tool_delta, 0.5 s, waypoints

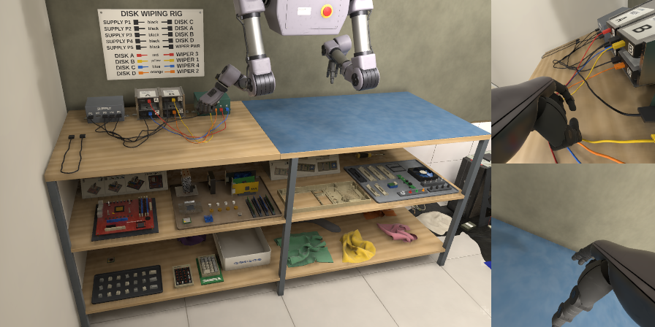R 460 548 1978, 0 100 0, 9 0 100, 96, tips 15 -12 123, 26 105 124, 5 106 125, -16 106 122, -40 102 103. L -165 672 1735, -9 99 15, 81 -2 59, 5, tips 16 -32 108, 22 -60 110, 5 -44 74, -11 -40 66, -27 -38 59. Base. Camera 736, 2 47 88, 100 -3 0

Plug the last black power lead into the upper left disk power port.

R501500500 L501499500500500500499t500500500i500500500m500500500r500500499l500500500 B500630501
